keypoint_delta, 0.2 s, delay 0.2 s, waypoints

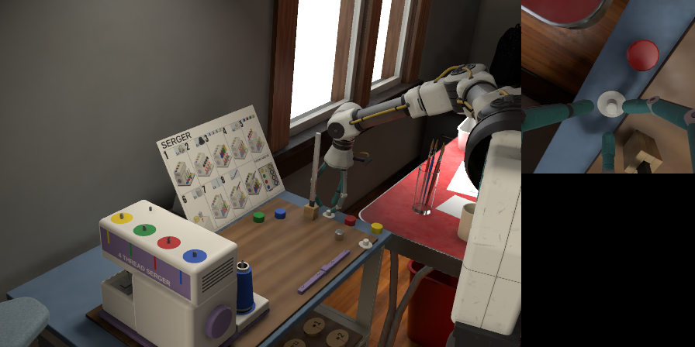R 246 851 1519, -8 99 6, -61 0 -80, 37, tips 0 -25 199, 21 13 199, -22 13 200. Base. Camera 1668, 2 44 90, 100 -4 0

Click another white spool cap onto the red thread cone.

R499506500500501494505501502t500502500i498499500m502499500 B500499500
